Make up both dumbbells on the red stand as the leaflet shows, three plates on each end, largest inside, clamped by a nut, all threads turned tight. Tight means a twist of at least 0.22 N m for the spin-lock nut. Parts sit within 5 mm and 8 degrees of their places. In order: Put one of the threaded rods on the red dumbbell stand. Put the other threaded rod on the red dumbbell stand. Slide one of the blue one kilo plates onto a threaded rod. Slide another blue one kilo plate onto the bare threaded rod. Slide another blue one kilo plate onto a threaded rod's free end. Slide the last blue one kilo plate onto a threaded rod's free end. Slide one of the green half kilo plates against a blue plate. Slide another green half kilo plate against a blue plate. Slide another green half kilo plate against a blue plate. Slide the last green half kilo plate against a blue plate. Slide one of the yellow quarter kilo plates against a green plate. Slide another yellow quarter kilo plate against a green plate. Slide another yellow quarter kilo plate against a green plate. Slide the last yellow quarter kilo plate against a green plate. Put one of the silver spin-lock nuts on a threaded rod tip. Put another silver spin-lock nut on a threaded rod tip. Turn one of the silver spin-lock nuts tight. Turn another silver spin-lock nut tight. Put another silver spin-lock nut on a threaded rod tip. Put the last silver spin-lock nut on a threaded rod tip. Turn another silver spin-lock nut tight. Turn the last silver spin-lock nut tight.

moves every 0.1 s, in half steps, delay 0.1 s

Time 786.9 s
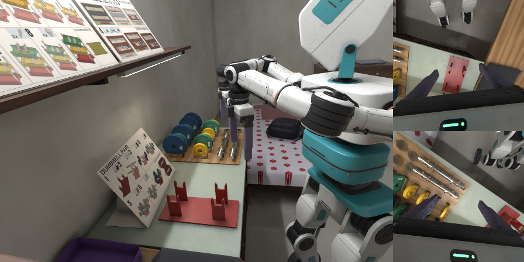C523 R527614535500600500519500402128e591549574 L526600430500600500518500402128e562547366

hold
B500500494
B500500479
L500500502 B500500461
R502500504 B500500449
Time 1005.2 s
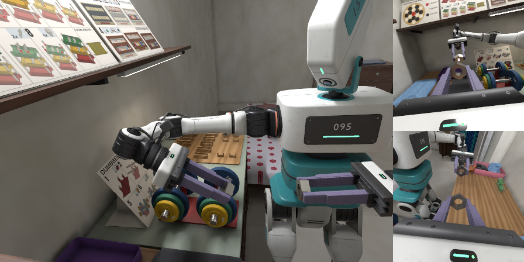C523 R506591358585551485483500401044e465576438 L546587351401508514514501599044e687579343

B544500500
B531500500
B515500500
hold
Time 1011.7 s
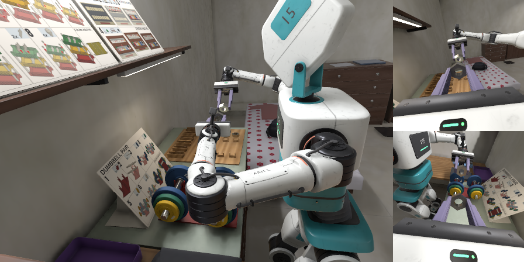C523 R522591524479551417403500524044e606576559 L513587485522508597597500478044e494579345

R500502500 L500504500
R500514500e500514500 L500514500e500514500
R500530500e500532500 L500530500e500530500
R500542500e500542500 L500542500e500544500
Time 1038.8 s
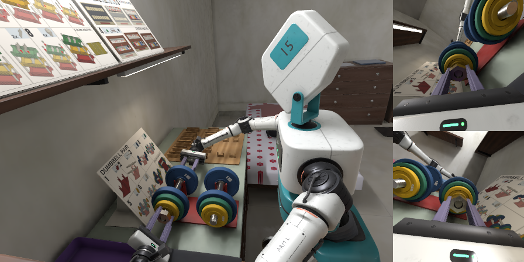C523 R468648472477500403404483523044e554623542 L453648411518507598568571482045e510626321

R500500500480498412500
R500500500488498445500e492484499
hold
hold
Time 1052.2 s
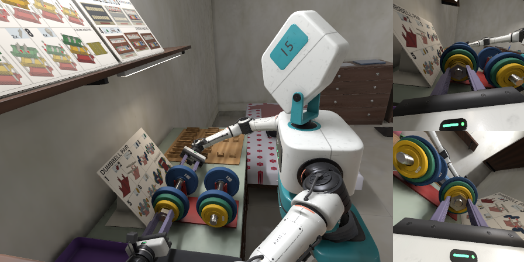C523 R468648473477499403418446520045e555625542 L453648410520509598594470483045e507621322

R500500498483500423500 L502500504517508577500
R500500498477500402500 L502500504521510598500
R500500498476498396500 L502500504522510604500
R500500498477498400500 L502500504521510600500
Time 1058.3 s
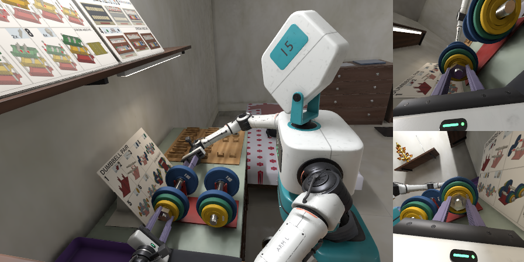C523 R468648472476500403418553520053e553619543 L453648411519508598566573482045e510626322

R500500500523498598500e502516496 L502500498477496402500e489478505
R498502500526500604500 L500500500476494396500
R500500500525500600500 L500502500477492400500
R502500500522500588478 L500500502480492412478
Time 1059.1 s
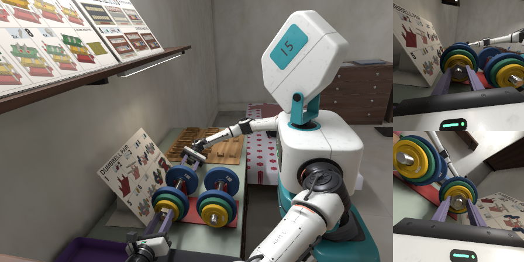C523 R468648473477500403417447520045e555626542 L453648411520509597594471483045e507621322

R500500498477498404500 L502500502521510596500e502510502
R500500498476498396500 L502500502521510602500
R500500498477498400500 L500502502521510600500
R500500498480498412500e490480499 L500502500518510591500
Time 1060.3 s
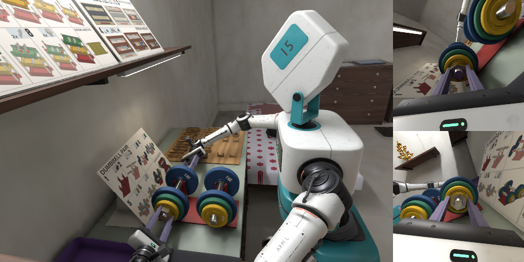C523 R468648473477500403415549520057e553619543 L453648411519507598569570482055e510626322

R500502500523500596500 L500500500475494404500
R500500500523500602500e504516498 L500500500477492398500
R500500500523500600500 L500500500479492400500
R500500500522500590478 L500500500480492410478
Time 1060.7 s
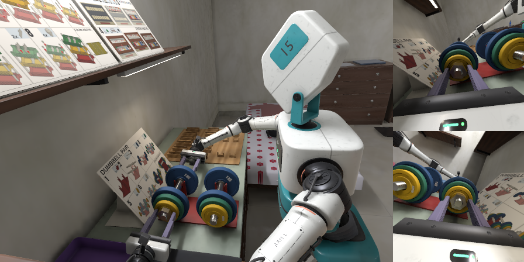C523 R468648473477500403405477523057e555623542 L453648410521509597598503479057e508622322

R500500500514500555500 L502500502488496445500
R500500496503500512500 L500500502497500488500
R500500496490500463500 L500502502508504537500e500502502
R500498498481500424500 L500500502517506577500
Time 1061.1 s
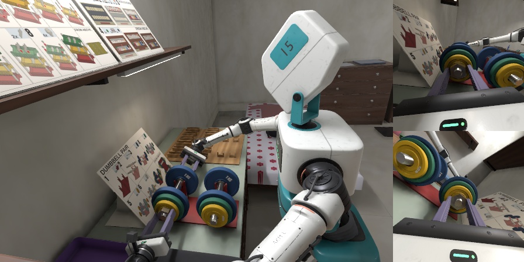C523 R468648473477500403416450520045e555625542 L453648411521509597595475482051e507621322

R500498496477498402500e492476501 L502500502521508596500
R500498496474498396500 L502500502522510604500
R500498496477498400500 L502500502521512600500
R500498498478498412513 L502500500520512588512e499508508
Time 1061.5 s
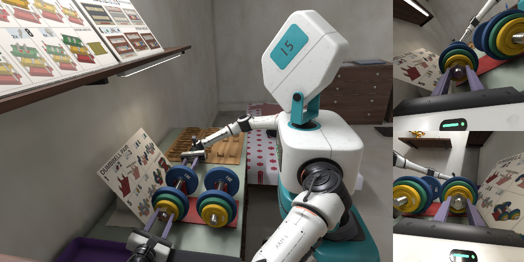C523 R468648473476500403405523523044e554621542 L453648411519509598586547479045e509624322

R500498500488498445500 L502500498510510555500
R500498502498498486500 L499500494500506514500
R500498502508500531500 L499500494491502471500
R500498504515500567500e502506500 L499500494483500434500
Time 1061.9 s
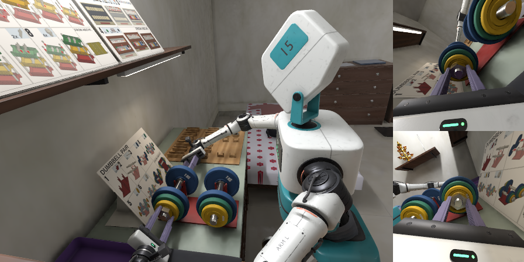C523 R468648472477500403418554519044e553620542 L453648411519507598566573482048e510625322

R502502502522498590500 L502500500478496410500
R500502500525500600500 L502500502477492400500
R500502498523500594500 L500500500479492406500
R500500500519500578500 L500500500483494421500
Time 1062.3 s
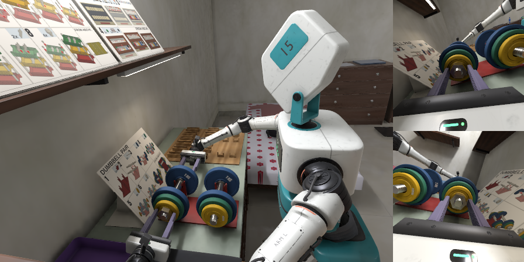C523 R468648473477500403404483523057e554623542 L453648410521509597597509479057e508623322

R500500500511500545500 L500500500491496453500
R502500500504500516478 L500500500496498484478
hold
R500500498 L500500502
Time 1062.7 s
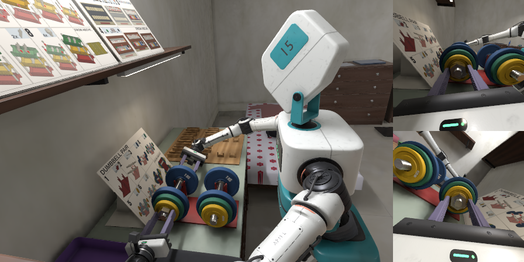C523 R468648473477500403414454520057e555625542 L453648410521509597596479481057e507622322

R498500498
Re496492500 L502500502
hold
hold
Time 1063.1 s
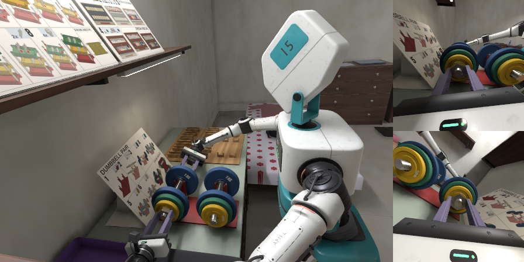C523 R468648473477500403413454521044e555624542 L453648410521509597596479481045e507622322

hold
hold
R500500498493500473500 L502500502507502527500e500496498
R500500498488500451500 L502500502512504549500
R500500498492500465500 L502500502508504535500
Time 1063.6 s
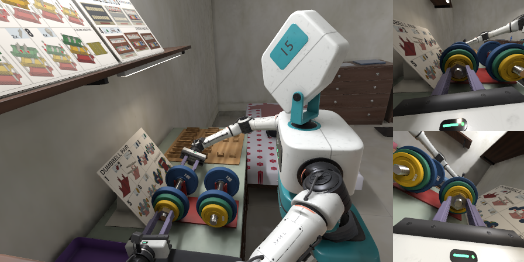C523 R468648473477500403408467522044e555624542 L453648410520508598598492481045e508621322

L500500502502504516500
R500500498499500490500
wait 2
R500500498499500492516 L500500502499502510519
hold
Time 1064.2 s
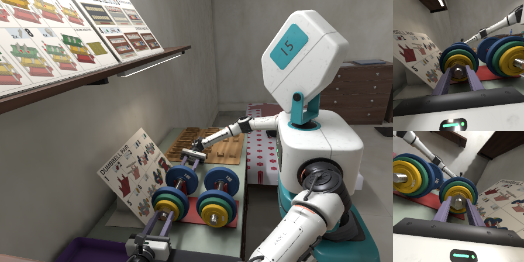C523 R468648473477500403406474522044e555623542 L453648410520508598598500480045e508622322

hold
hold
L500500500
hold
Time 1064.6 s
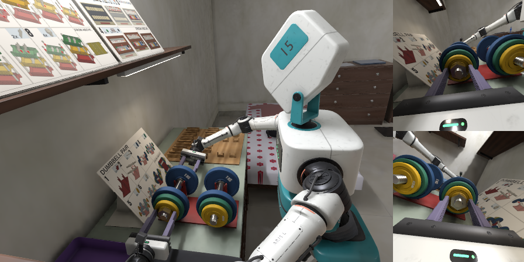C523 R468648472477500403405476522061e554623542 L453648411521509597598503479064e507622322

R500500504500500498500 L500500496
R506500521 L496496482
R515502545504502498500 L495490470
R530504571511506491500 L499472474
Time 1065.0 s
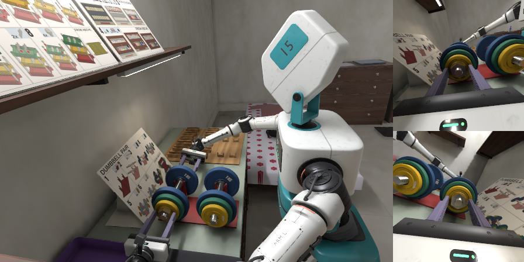C523 R469648476477500403405478523060e555623543 L452647408521509597598504479064e508621322

R542504590519508486500 L507450487
R551506597524512481500 L517430510502500498500
R555508595526514479500e575444544 L530420533
R557508594528514479500 L542424550
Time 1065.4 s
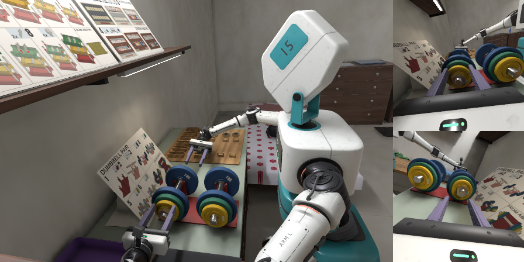C523 R479649495470518406405485528060e568616552 L455635408521508597598503479064e510617317

R559508596530512479500 L549436561502502500500
R559510596530512479500 L554452568
R557508596528514479500 L559466574504500498500
R559506596528514477500 L563476577504500498500
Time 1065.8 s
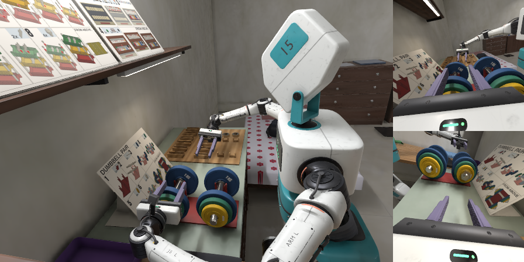C523 R492651516465543417407493536060e585605558 L466622422522507597598503478064e512613313

R559506598528512477500 L563480577504500498500e494498505
R557508598528512479500 L563482577e489494509
R559508598530514479500 L563480577502502498500
R561504600530514479500 L563480577504502498500
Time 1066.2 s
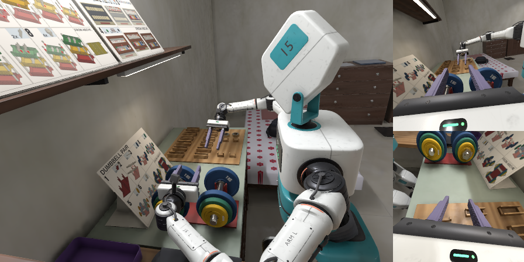C523 R505653538466565432411500545060e597601560 L480618440522505597598501478064e512612314

R559504600528514477500 L563480577
R559506600528514477500 L563482577502500498500
R561504600530512479500 L563480577502500498500
R563504600530512479500 L563480577504500500500
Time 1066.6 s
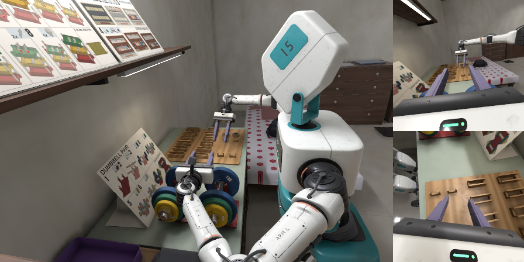C523 R518654561472583452417504555060e604600559 L494613457523503597597500477064e507613320

R561504600530514477500 L561480576504500500500
R561504600530514477500 L554484568502502498500
R561502600530512479500 L547486557
R564502602530514479500e496492498 L530492537
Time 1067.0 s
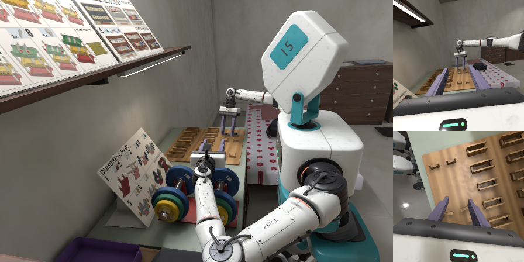C523 R532654583482595474424504565060e606599559 L507609473524501597597500476064e500612331

R561502600528514477500e492490499 L514496517
R556506588526512479500e490494499
R547514575524510481500e494500499 L500500500
R530514551515504488500e496500498
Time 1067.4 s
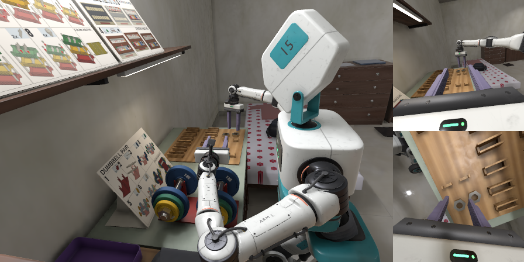C523 R546655603496600494432501573060e605598559 L510609477523501597597500477064e498610336

R513510525508500495500
R503506508504500498500
hold
hold
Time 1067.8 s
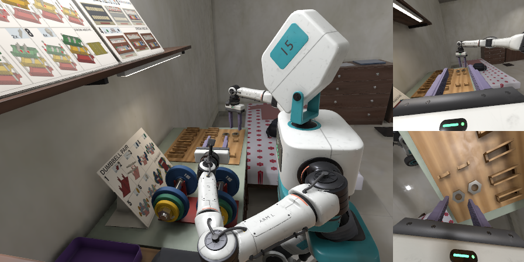C523 R549657609500600499433500574060e605598559 L510608477524501597597500476064e498610336

hold
R500510498500496500500
R500524498502494500500
R500544500
R500556500500498500500
